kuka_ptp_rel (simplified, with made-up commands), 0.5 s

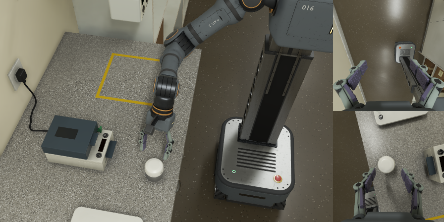R joints 19 48 97 43 -91 -161, 556 -452 112, 38 -9 -92, -25 -97 -1, 69. L joints 0 137 117 134 -71 19, 402 337 295, 0 0 -100, 0 -100 0, 106. Torso joints 778. Camera 1183 -308 1156, -60 -10 -79, -18 98 1

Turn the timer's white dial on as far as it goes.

R: PTP_REL {A1 19.64, A2 -12.06, A3 -27.71, A4 -15.40, A5 -11.19, A6 -3.09}
R: GRIP(43.7)
L: PTP_REL {A1 0.44, A2 -0.31, A3 0.32, A4 -0.28, A5 -0.23, A6 0.32}
